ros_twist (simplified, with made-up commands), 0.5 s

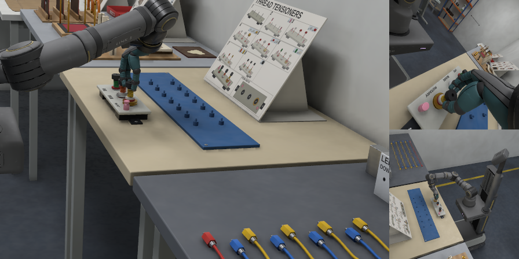R 427 -68 78, 0 1 -100, -17 99 1, 27, tips 13 20 104, 20 59 105, 5 59 105. Base. Camera 35 -1536 470, 34 89 -31, 94 -33 8

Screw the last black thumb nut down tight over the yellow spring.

twist: {linear: {x: 0.001, y: 0.001, z: 0.002}, angular: {x: 0.00, y: -0.01, z: 0.46}}
gripper: {position: 0.006}
thumb: {thumb_x: 0.000, thumb_y: 0.003, thumb_z: 0.001}
index: {index_x: -0.001, index_y: -0.009, index_z: 0.000}
middle: {middle_x: 0.000, middle_y: -0.017, middle_z: 0.001}
cmd_vel: {linear: {x: 0.000, y: 0.000}, angular: {z: 0.000}}
